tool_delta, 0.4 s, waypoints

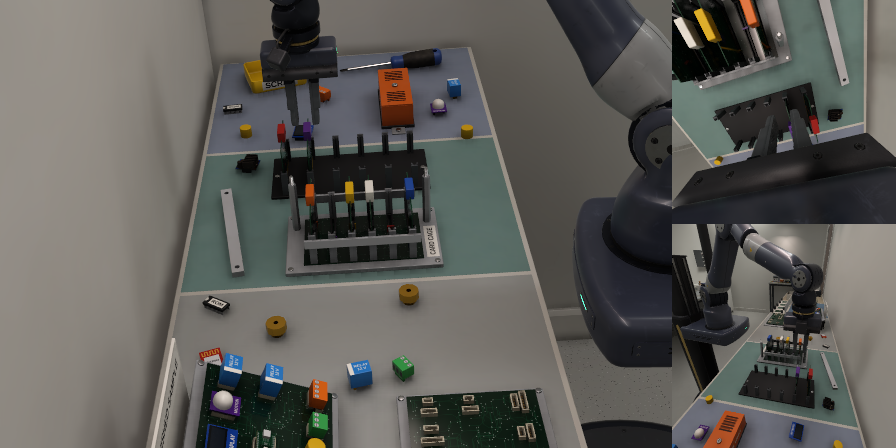R -98 716 1277, 0 100 0, -100 0 -1, 21. Base. Camera 865, -4 59 81, 100 7 0

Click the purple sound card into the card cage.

R448501515500499500500 B500500500
